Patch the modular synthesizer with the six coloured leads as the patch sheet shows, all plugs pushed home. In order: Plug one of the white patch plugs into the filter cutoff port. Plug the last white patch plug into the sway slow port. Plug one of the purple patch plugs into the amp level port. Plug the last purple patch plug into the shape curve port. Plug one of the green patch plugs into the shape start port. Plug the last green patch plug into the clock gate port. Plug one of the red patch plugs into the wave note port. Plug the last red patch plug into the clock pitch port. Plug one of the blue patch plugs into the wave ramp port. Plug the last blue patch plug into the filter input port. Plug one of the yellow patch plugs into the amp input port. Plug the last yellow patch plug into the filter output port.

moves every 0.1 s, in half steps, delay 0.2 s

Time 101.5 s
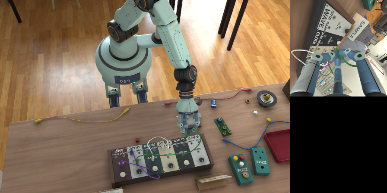C553 R546759397508571430516430431005t500491645i511504645m489504645e504646479

R499532498
R499512498m513498494
hold
hold
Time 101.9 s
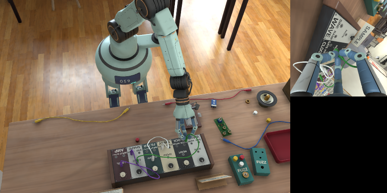C553 R545769397513572431513430430005t500491645i511504645m489504645e506650473

hold
Rm513498493
hold
R499506498503500500500
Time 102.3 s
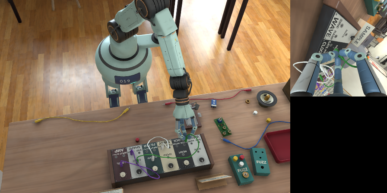C553 R545769397513572431513430430005t500491645i511504645m489504645e506650473

R497514500507500502500i487499494
R497516497508500503500
R498512494
R496510493
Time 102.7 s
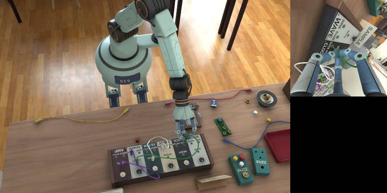C553 R545771397512574434514433427005t500491645i511504645m489504645e506651473

R497508490
R498506494
R500506500
R501506502m513498494
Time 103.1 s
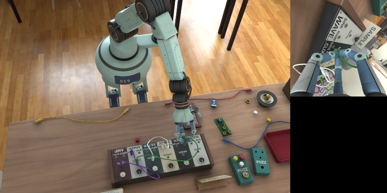C553 R544773395511575435515434427005t500492645i511504645m489504645e506653471

R500506500
hold
hold
R500508500
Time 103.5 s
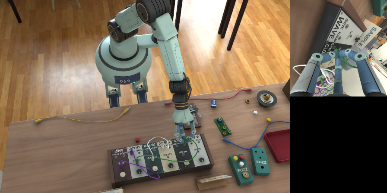C553 R544774395511575435515434427005t500492645i510505645m488505645e507653470

R500516500t500502499i483495490m518495490
R500518500t500503499i482494489m519494489
R500518500t500502499
R500522500i483495490m518495489
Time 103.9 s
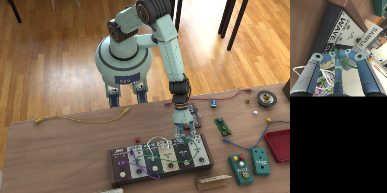C553 R544775395512575434515433427004t500493644i510505645m489505645e507654470

R500524500
Rm517495490
Rt500505497i487492493m513493494
hold
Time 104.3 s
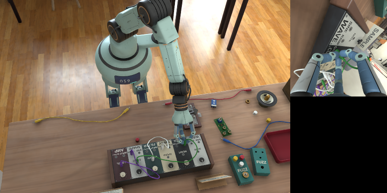C553 R544777396512574434514433427004t500494643i510506644m489506644e508655468

Rm513492493
Rt500502499i490494495m510495495
R500502497t500500501i496499499m503499499
R500496497t500498500i501502500m499502500
